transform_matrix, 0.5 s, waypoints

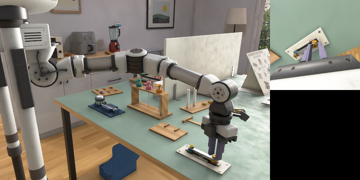R 567 -554 893, -1 1 -100, -34 -94 -1, 23. Base. Camera -53 -832 1317, 65 70 -30, 73 -68 -1
matrix: 0.942 -0.337 -0.010 0.567 -0.337 -0.942 0.013 -0.554 -0.014 -0.008 -1.000 0.893; gripper: 0.023
base: 0.000 0.000 0.000

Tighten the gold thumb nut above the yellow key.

matrix: 0.653 0.758 -0.007 0.567 0.758 -0.652 0.015 -0.554 0.006 -0.015 -1.000 0.893
